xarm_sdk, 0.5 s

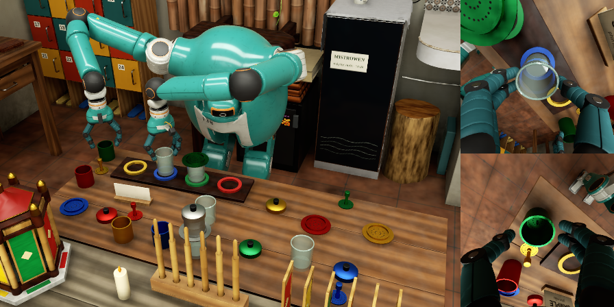R 317 -377 825, 0 -1 -100, -57 82 -1, 67, tips 0 -43 146, 12 41 147, -12 40 147. L 366 -120 856, 0 0 -100, 78 -62 0, 53, tips 0 36 145, 12 -34 146, -12 -34 146. Base. Camera 1580 525 1723, -80 -27 -54, -31 95 -2
right.set_servo_cartesian([317.1, -376.9, 825.3, -179.6, 0.0, -145.6])
right.set_gripper_position(450)
right.move_thumb(0.0, -43.3, 145.5)
right.move_index(11.5, 40.7, 146.7)
right.move_middle(-11.5, 40.5, 146.7)
left.set_servo_cartesian([366.1, -120.0, 856.0, 179.9, 0.2, 51.5])
left.set_gripper_position(356)
left.move_thumb(0.0, 35.7, 145.1)
left.move_index(11.5, -34.2, 146.4)
left.move_middle(-11.5, -34.2, 146.3)
base.move(0.0, 0.0, 0.0)

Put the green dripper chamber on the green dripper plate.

right.set_servo_cartesian([317.1, -377.3, 809.6, -179.6, 0.0, -145.6])
right.set_gripper_position(321)
right.move_thumb(0.0, -33.0, 145.6)
right.move_index(11.5, 30.7, 146.7)
right.move_middle(-11.5, 30.5, 146.8)
left.set_servo_cartesian([366.6, -120.5, 844.3, 179.8, 0.2, 51.5])
left.set_gripper_position(255)
left.move_thumb(0.0, 22.1, 142.3)
left.move_index(11.5, -23.4, 144.5)
left.move_middle(-11.5, -23.4, 144.4)
